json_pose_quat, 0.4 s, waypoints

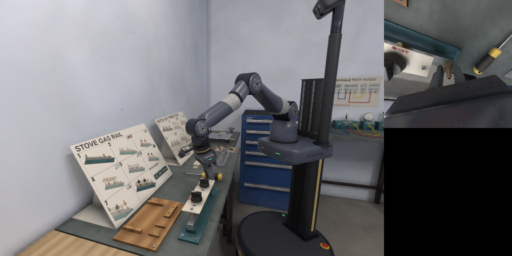R 614 160 73, -25 0 -97, 0 -100 0, 25. Base. Camera 950 833 438, -35 -91 -20, -93 36 -2
{"arm": {"position": [0.614, 0.160, 0.073], "rotation": [0.001, -0.992, 0.002, 0.126], "gripper": 0.025}, "base": [0.000, 0.000, 0.000]}

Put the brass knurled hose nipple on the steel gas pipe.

{"arm": {"position": [0.614, 0.161, 0.070], "gripper": 0.034}, "base": [-0.001, -0.001, 0.000]}
